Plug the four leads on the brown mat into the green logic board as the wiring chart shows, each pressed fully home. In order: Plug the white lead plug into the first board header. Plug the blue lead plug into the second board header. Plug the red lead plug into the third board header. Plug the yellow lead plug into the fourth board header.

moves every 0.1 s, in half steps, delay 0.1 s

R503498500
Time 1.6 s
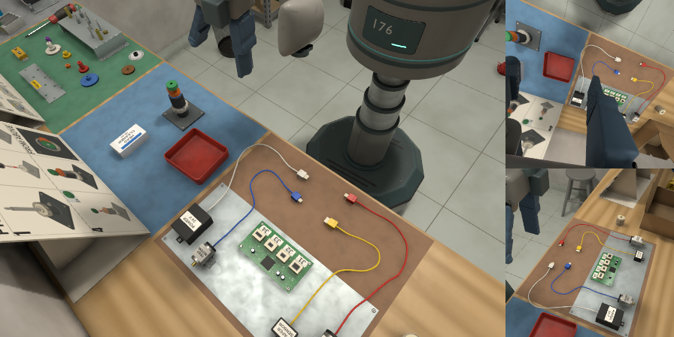C557 R483597359500600499578500438090e543482414

R503500500
R503510500e498518497
R501524502e498532497
R502536503e498542497
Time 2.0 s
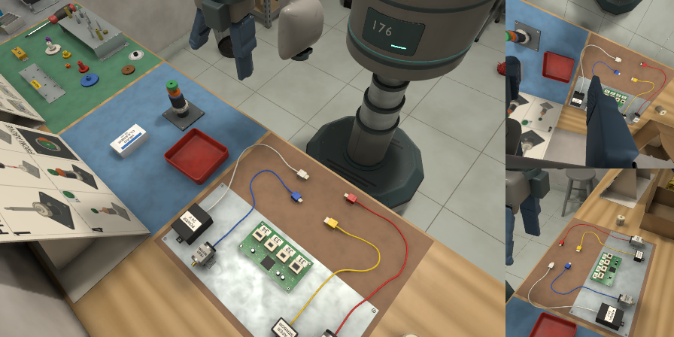C557 R483599359500600499578500438090e543483414

R501544502e496546495
R503548500e495548494
R503544500e496546495
R503542500e496546495
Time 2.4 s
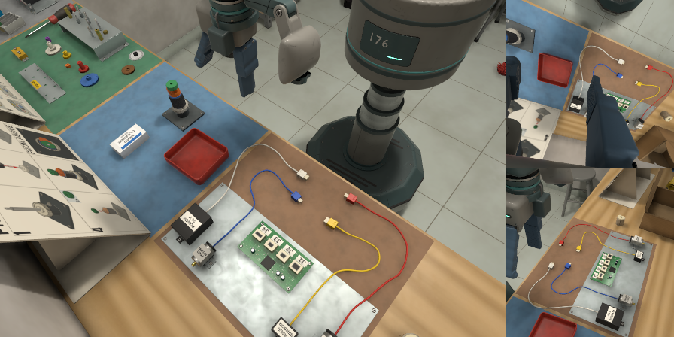C557 R483610359500600500578500438090e542492413

R501536502e498544497
R501536502e498544497
R501536502e498544497
R503538500e498544497
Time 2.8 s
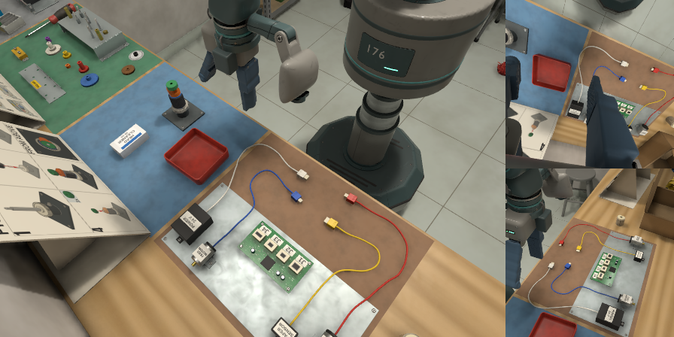C557 R483619360500600499578500438090e542501413

R503538500e498544497
R503538500e498544497
R501536502e498544497
R501536502e498544497
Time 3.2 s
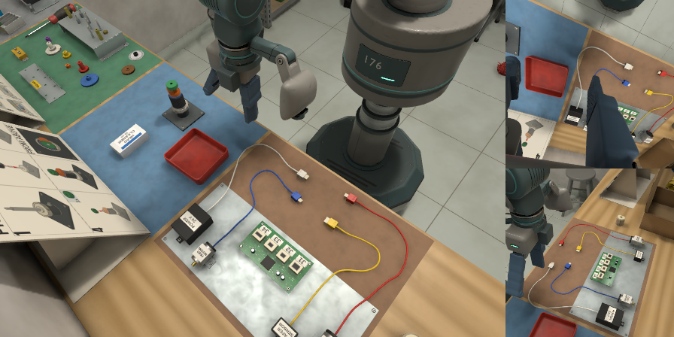C557 R483628359500600499578500438090e542510413

R501534502e499542498
R503526500e501540502
R503512500e500526500
hold
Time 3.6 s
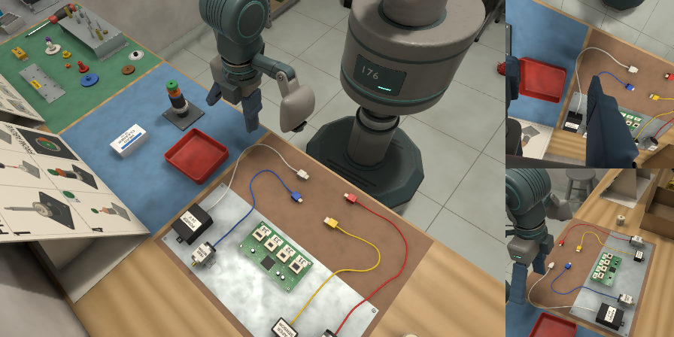C557 R483635359500600499578500438090e543519414

hold
hold
hold
hold
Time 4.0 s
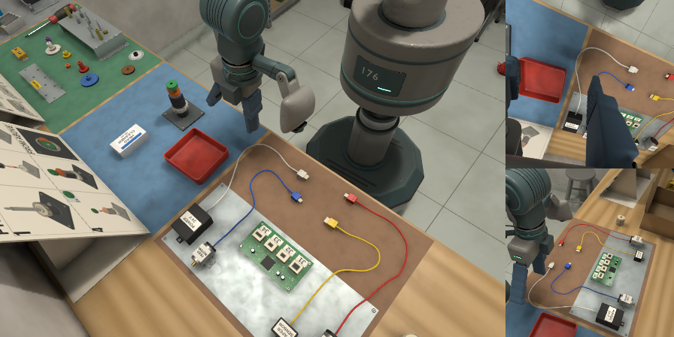C557 R483635359500600499578500438090e543520414

R513496497498506497460
R524494491497514492460
R530492489494522487460
R531492486493526483460
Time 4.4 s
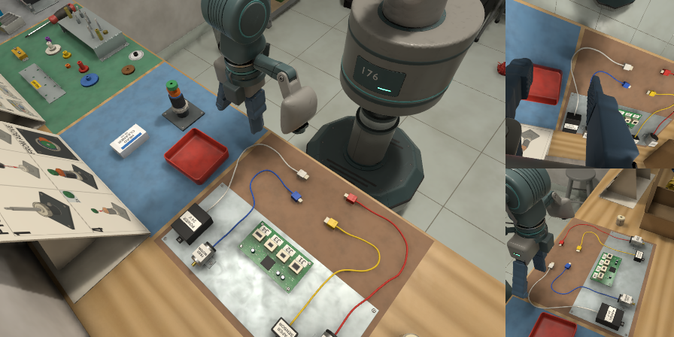C557 R486634358504600498574495432066e543519414

R527494490493528482471
R524496492493530481500
R521496493493530479500
R519498494495530479500
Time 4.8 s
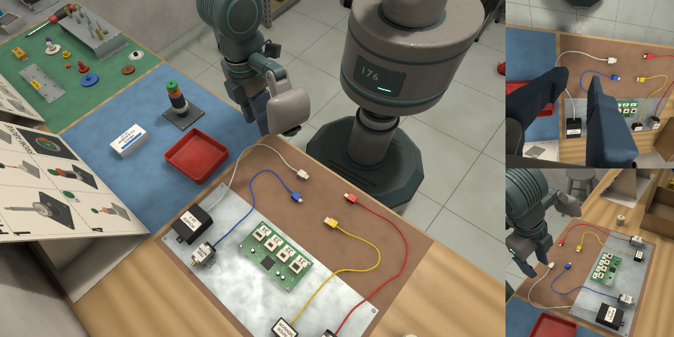C557 R491633355517598490555482419024e542520415

R518498494496530479500
R517500493496528478500
R515500496496528479500
R515502495498528478500
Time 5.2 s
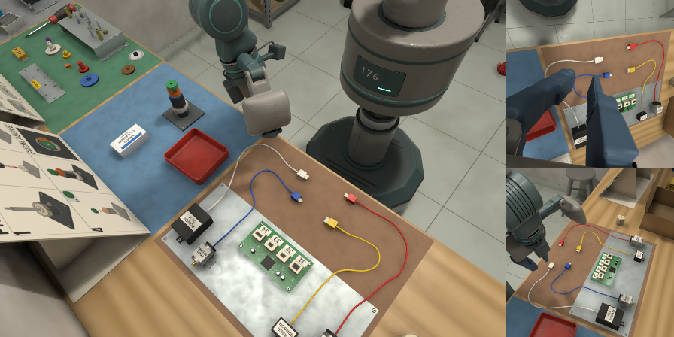C557 R495634354529594482532472409024e539521416

R516502497497528478500
R514504495496526476500
R513504495497526477500
R513504496500526476500
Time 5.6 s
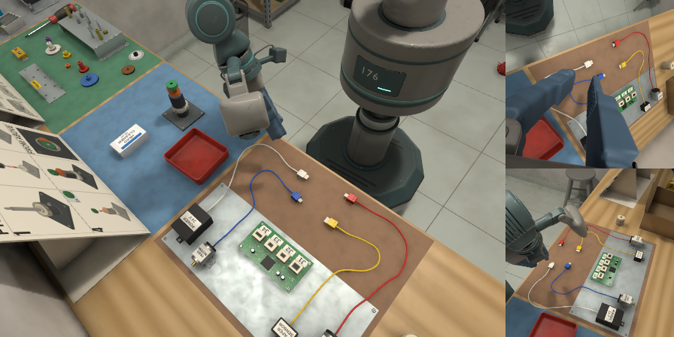C557 R497635353541587473508467406024e535524416

R512506497499526476500
R512508495499526474500
R512508494500526474500
R512510495499524474500
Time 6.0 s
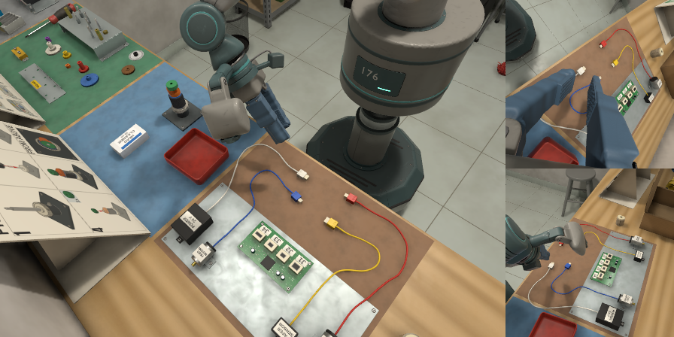C557 R499636351550578463482468407024e530527417

R512514495499524474500
R511516494500524474500
R511518496501522473500
R513520495501522471500
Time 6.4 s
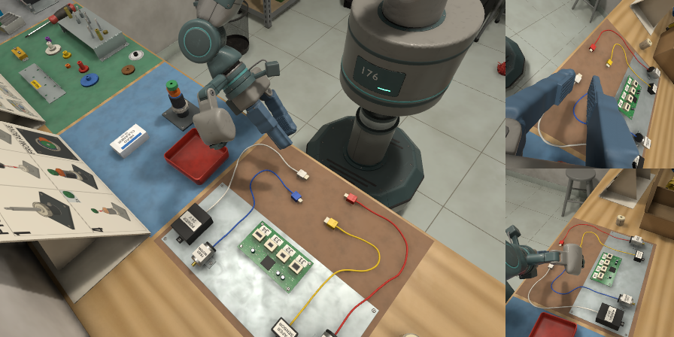C557 R501640350557568453460474412024e525532417

R513524494501522470500
R512530493502520471500
R512534493503518472500
R513538491503516476500
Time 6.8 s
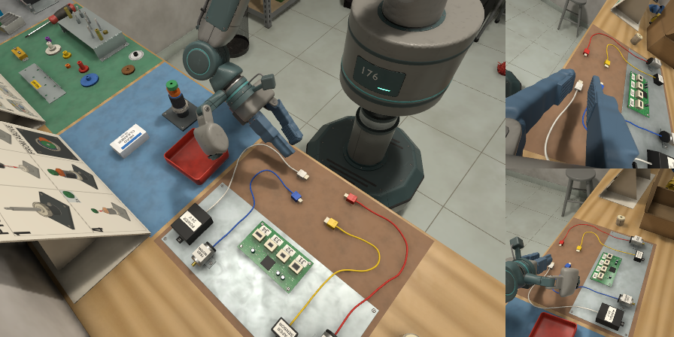C557 R503646349563555445442486420024e519539416

R511536491503510482500
R510528493503504491500
R506516498
R504504499500500500500
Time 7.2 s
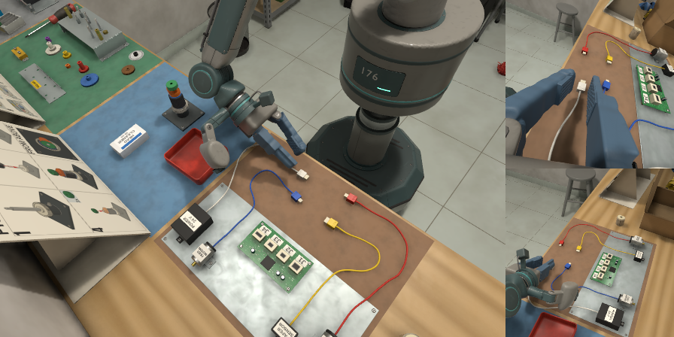C557 R505654347566549442436496423024e514548414

R503498500
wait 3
R503496500
R504496502
R504496502
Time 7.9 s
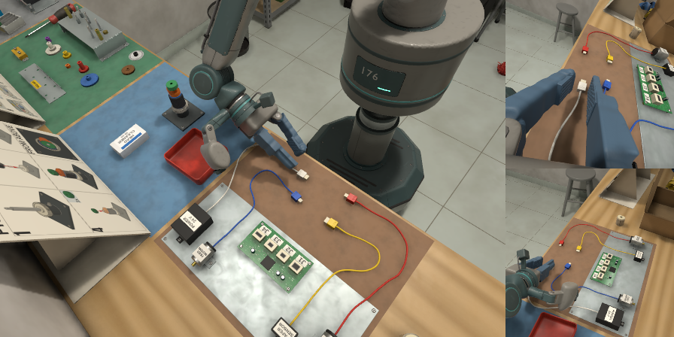C557 R505654347566549442436496423024e514548414

hold
hold
R507514492
R512528486500502500500
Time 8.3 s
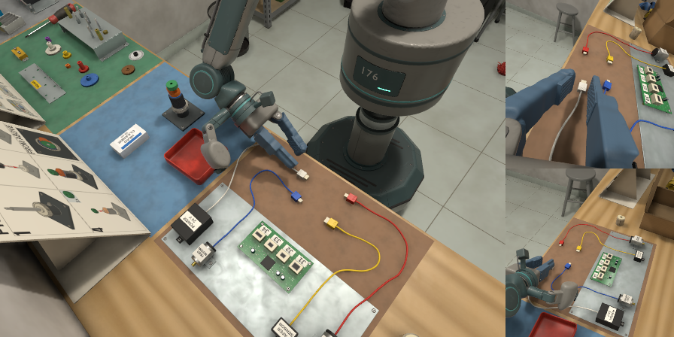C557 R505654347565549442436495423024e514548414

R513528485
R513520490
R510514497
R510508500
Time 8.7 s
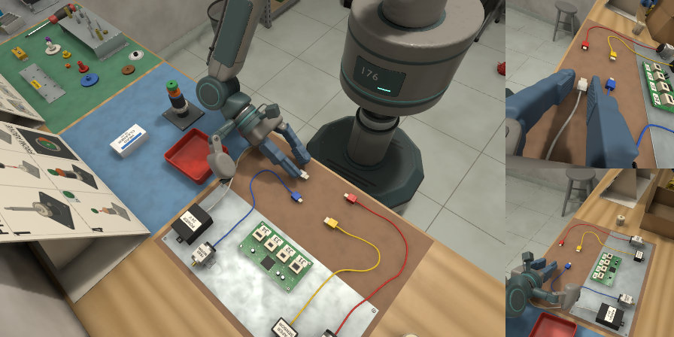C557 R508660344565549442435496424024e513552411

R507504499
hold
hold
R503498500500500500476
hold
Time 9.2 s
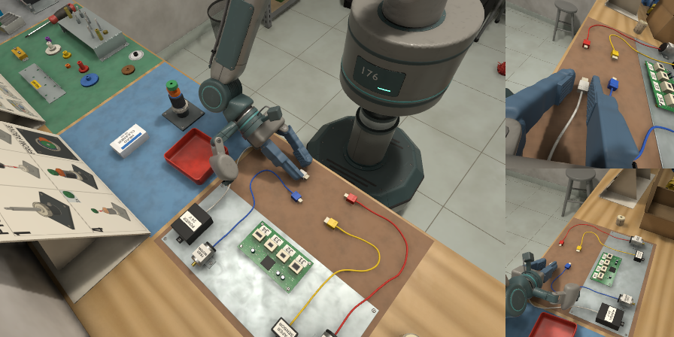C557 R509662344565549442435496424024e513553410

hold
hold
hold
hold
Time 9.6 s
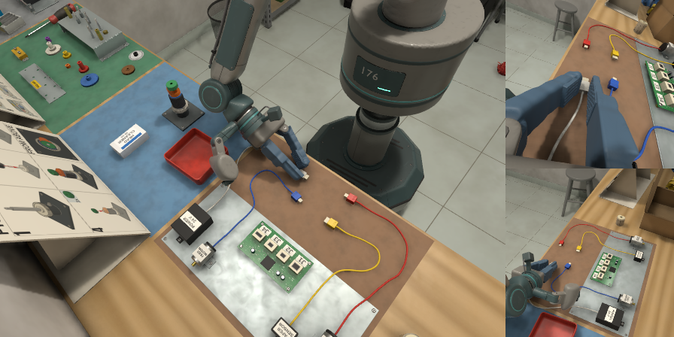C557 R509662344565549442435496424014e513553410

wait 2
R502484499499498506500
R502472496500494510500
R504468492502488519500
R504472488503484525500
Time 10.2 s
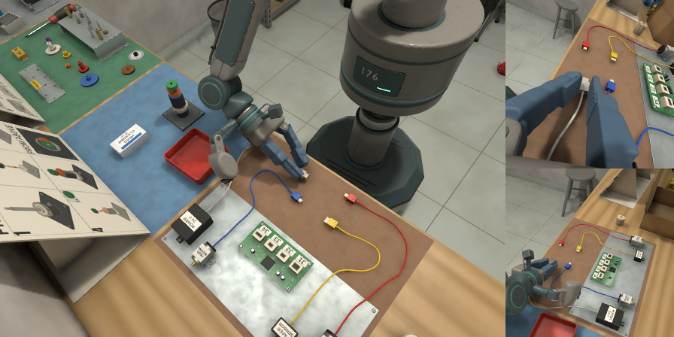C557 R508659344564551443437493423014e515550410

R502472484505482530500
R501474481505480532500
R501478479504478534500
R501482478504478533500
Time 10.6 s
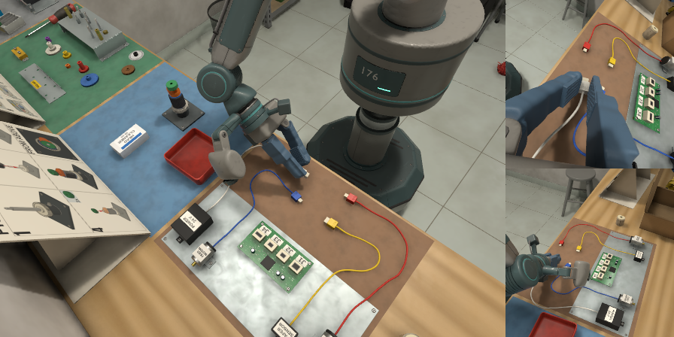C557 R509653340559565453450484415014e522541408

R500482477504480533500
R500484475502480533500
R499486473503478532500
R500486471501478533500
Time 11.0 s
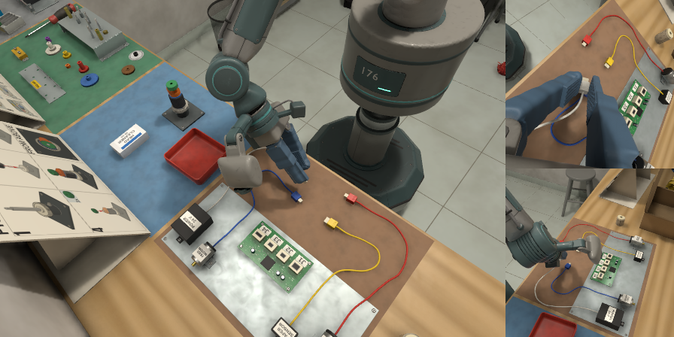C557 R508650335548580463470476408014e531535405

R499488472502480532500
R498488472500480532500
R499488470499478532500
R498488468500478532500
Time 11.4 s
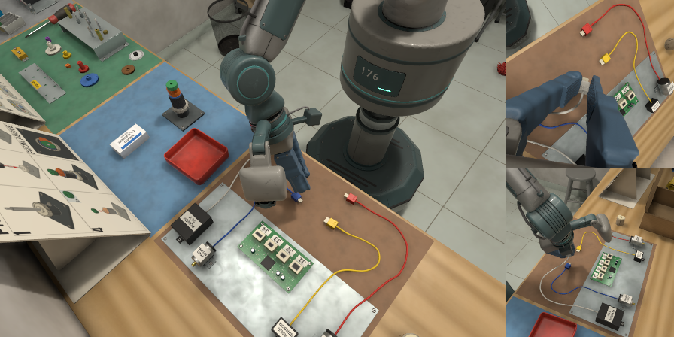C557 R508648329532590471492472404014e538531402

R498490468500478532500
R499492468499478532500
R499492466497478532500
R498492466496478530500
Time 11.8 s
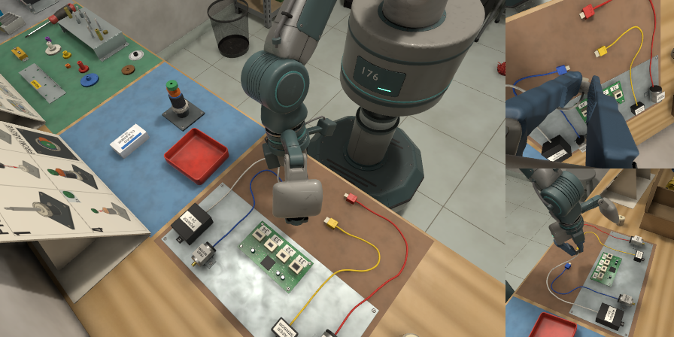C557 R507646321515596475515473405014e545529398

R498492465497476530500
R497494465496476530500
R498496462494476529500
R498498461495474530500
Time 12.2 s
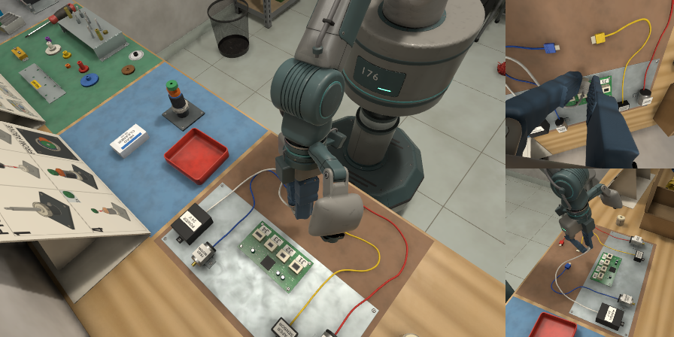C557 R506645313497597474537477410014e551528395

R498500461495474530500
R498502460494474528500
R498504461495474527500
R498508461493474526500
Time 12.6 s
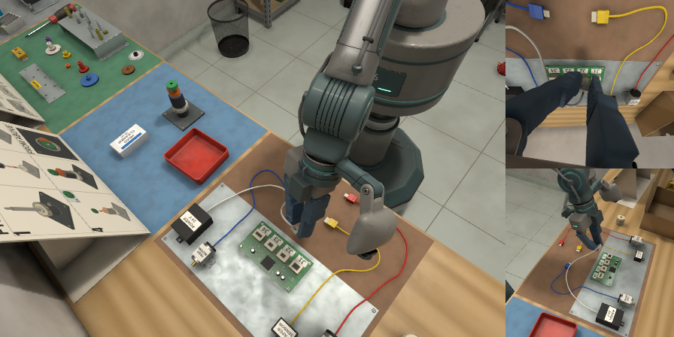C557 R506646305484594470556484419014e555530392

R496514463493474524500
R497520469494476521500
R496524478496484513500
R497522489500492506500
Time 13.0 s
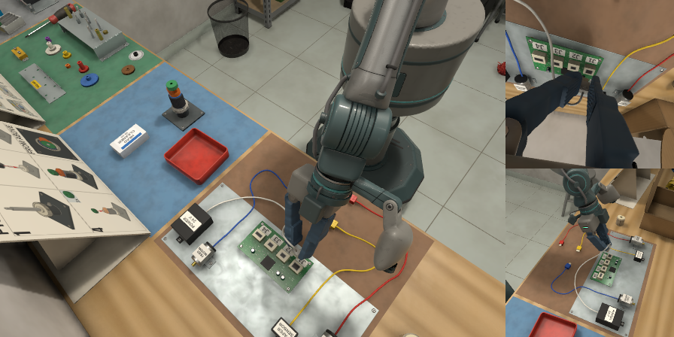C557 R505650295473588461575494434014e556533387

R499512496
hold
R500496503498500501500
hold
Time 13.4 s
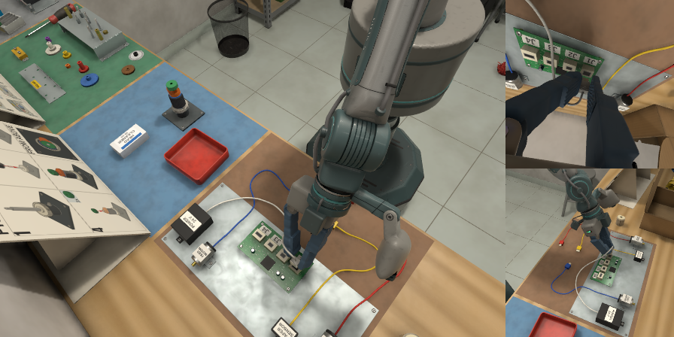C557 R504653293472587460577496437014e556536385

hold
hold
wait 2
R498496504
hold
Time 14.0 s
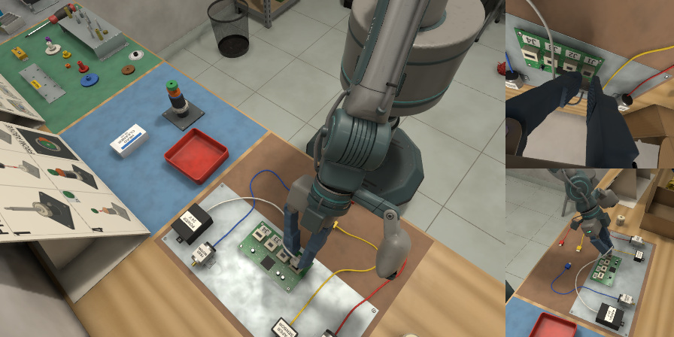C557 R504653293471587460577496437014e556536385

hold
hold
R501500502
R503504500
R503506500
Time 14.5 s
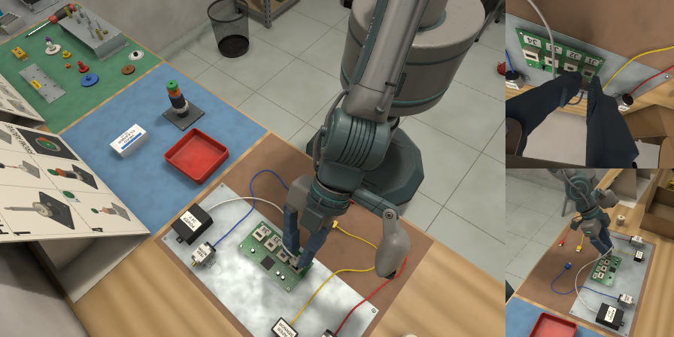C557 R504653294471587460577496437014e555536385

R504508502500498500500
R504508502
R501506502
R501506502
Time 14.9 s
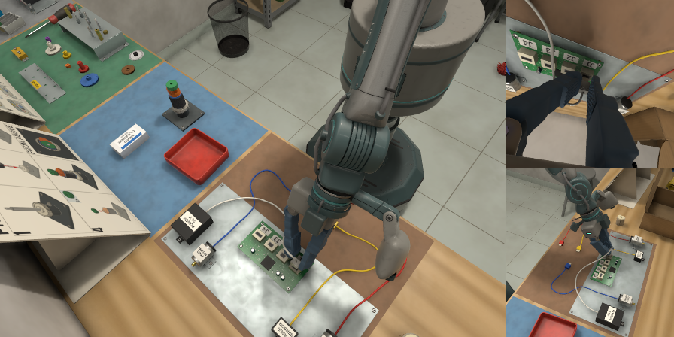C557 R505655293472587459578496437014e555537384

R500506503
R501508502
R501510502
R501512502
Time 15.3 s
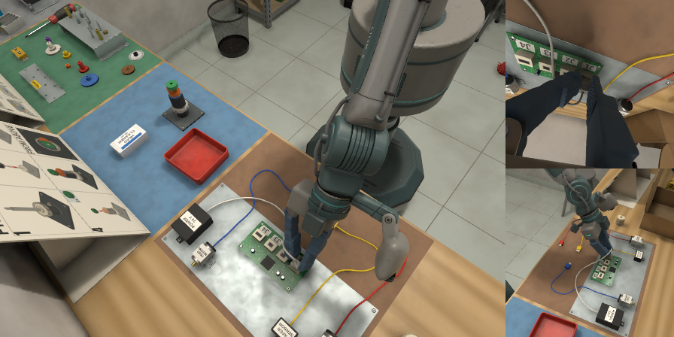C557 R505657293471587459578496437014e555538384

R501516502
R501518502
R501520502
R500522503
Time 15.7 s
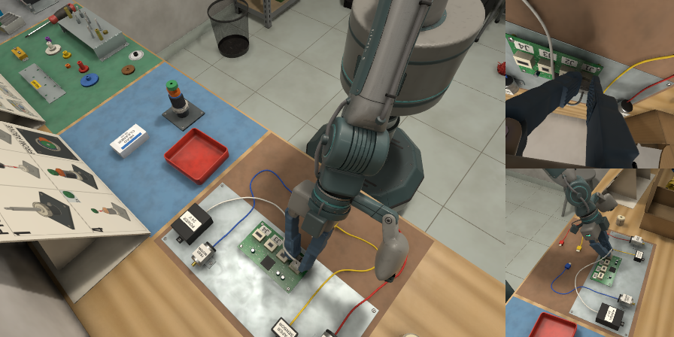C557 R505657293471586459578496437014e555539383

R501498502500500500500
hold
hold
hold
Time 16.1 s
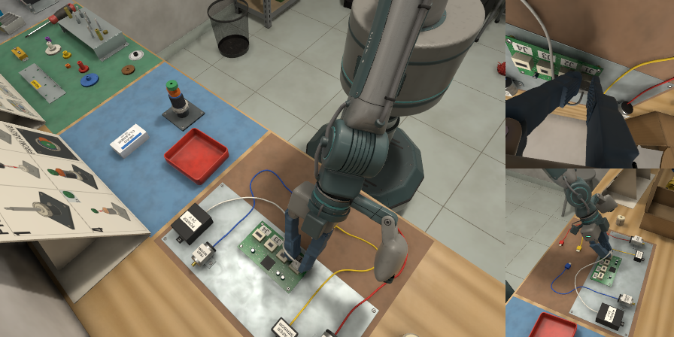C557 R505658293471587459578497437014e555539383

hold
hold
R501498502502500499500
R501498502502500499510
hold
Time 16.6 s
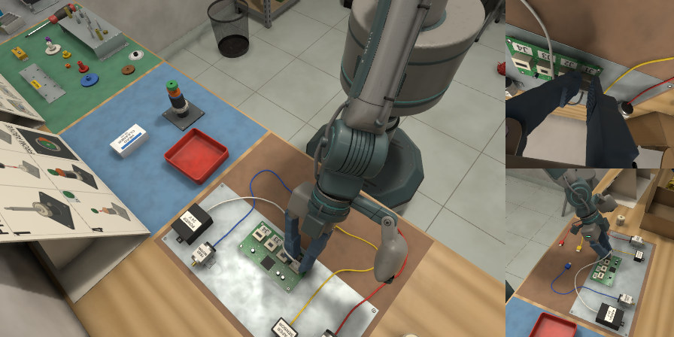C557 R505658293471587460578496437014e555539383

hold
hold
R501494504
R505480509
R510464512499502498500
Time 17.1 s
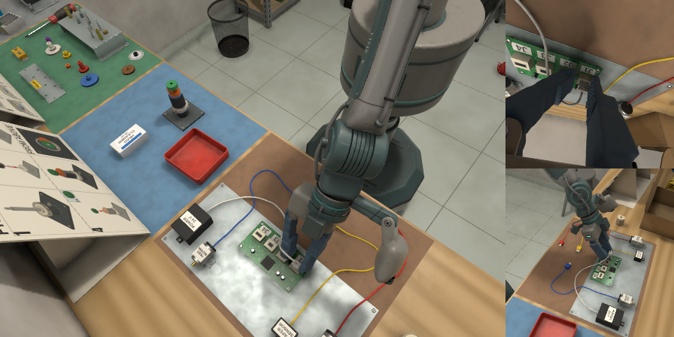C557 R505658293472587460578497437024e555539383

R510458518499510493500
R507464523501518489500
R502468526501524483500
R499472530501528479500
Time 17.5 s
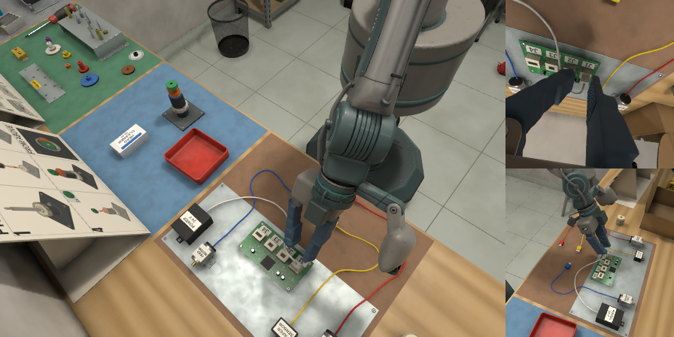C557 R507651297473588461573493432024e557533387

R496476533502528478500
R496480534502528477500
R496484533501528475500
R497486532502526474500
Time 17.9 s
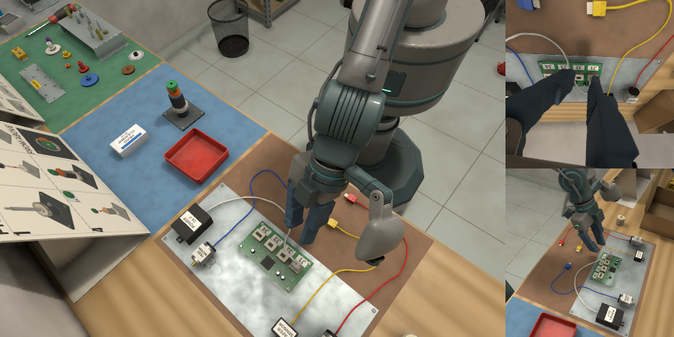C557 R506646303480592467555483418024e555529391

R497488531502526475500
R496490533501526475500
R494492532499524475500
R495494530500524473500
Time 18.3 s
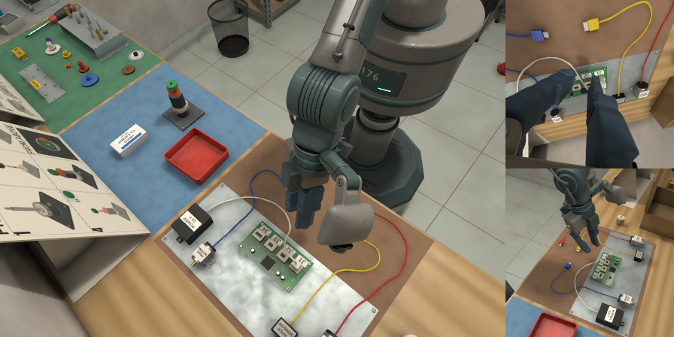C557 R506644310492595471533475409024e552528395

R496494530500524471500
R498494528498524471500
R497494528498522474500
R497498528499522472500
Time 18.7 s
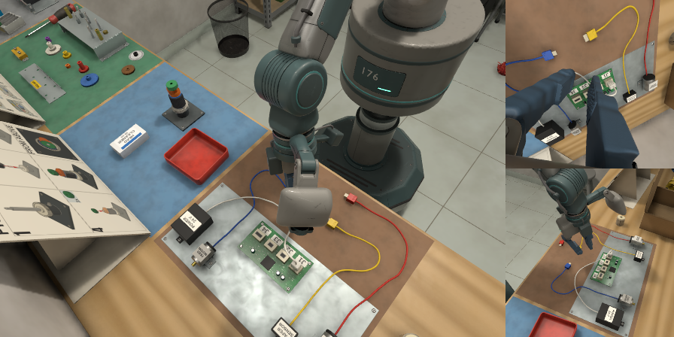C557 R505643316507595470510469405024e547528398

R496500526498522470500
R495498526497522472500
R496498526498522472500
R497500525496522470500
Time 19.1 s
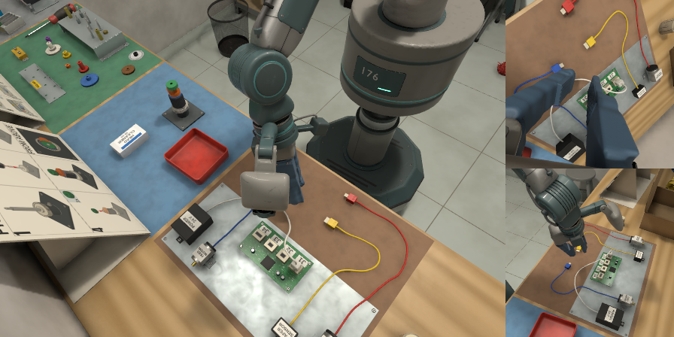C557 R503643321521592466487468406024e541529401

R498502523495520470500
R498504521496520470500
R497504521496520470500
R498506521495520470500
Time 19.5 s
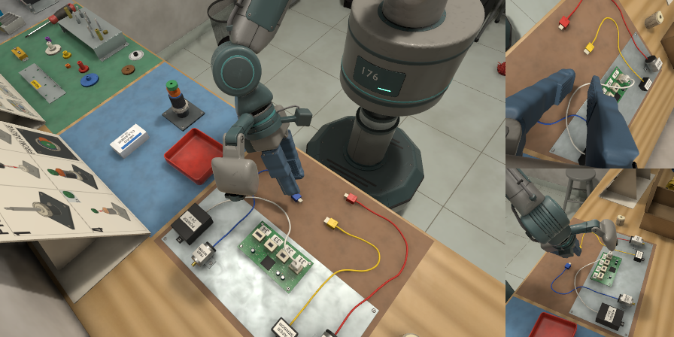C557 R503644325533585460468470410024e535532404

R498506520494520470500
R499506518494520470500
R498510516493520470500
R500510513492520471500
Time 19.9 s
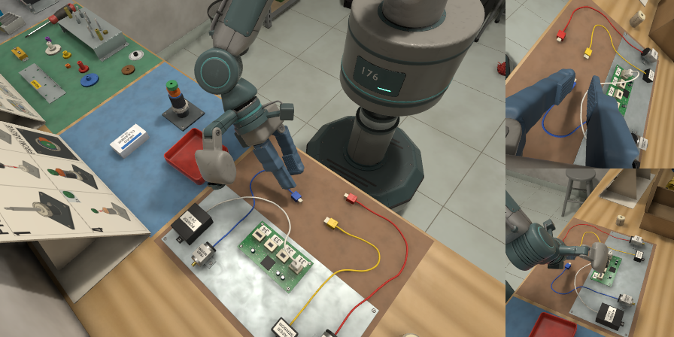C557 R502646330546573449446478419024e528536407

R501514513492518470500
R500516512493518471500
R501522509495518472500
R504524505495516474500
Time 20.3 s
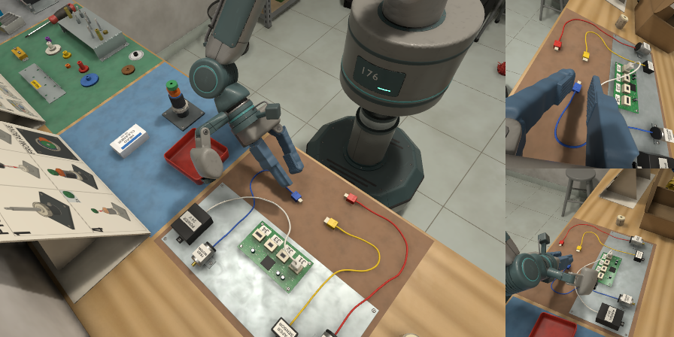C557 R501649333552559438431487429024e521542409

R507524502494510481500
R507522499497504489500
R506512500
R503502500
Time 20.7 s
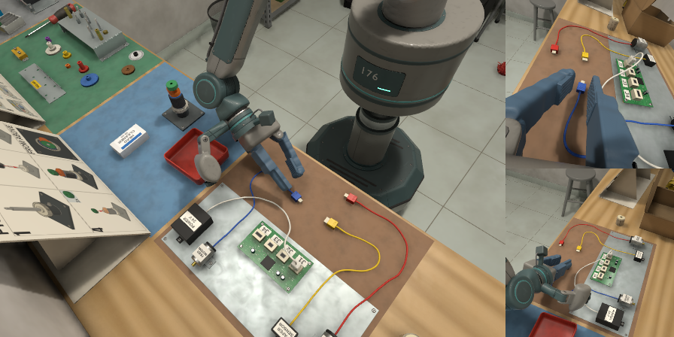C557 R502655333555548432424496435024e516550409

hold
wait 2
R503498500
R504498498
hold
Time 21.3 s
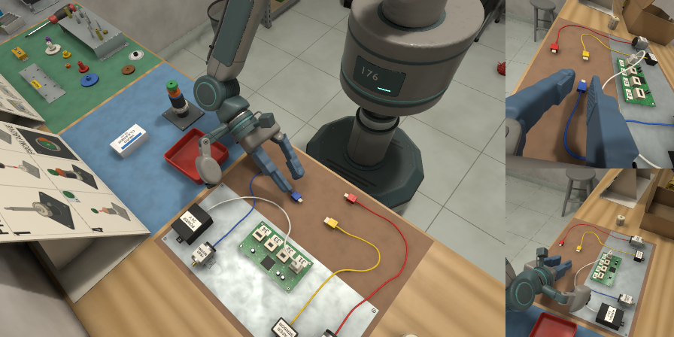C557 R502656333556548432424497435024e515550409

hold
hold
R504508496500502500500
R507516493500504500500
R511520491
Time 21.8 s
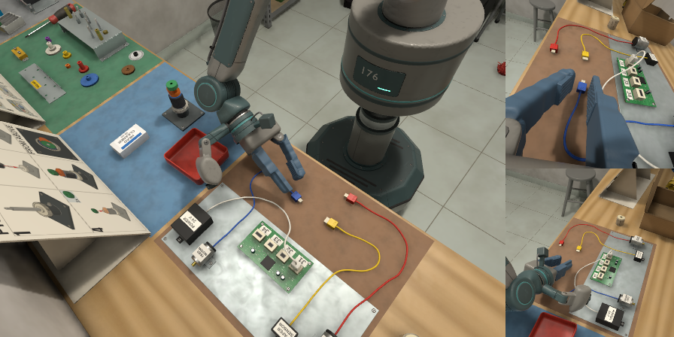C557 R502656332555548432424497436024e515551408

R512518492
R511514494
R508508497
R506504500
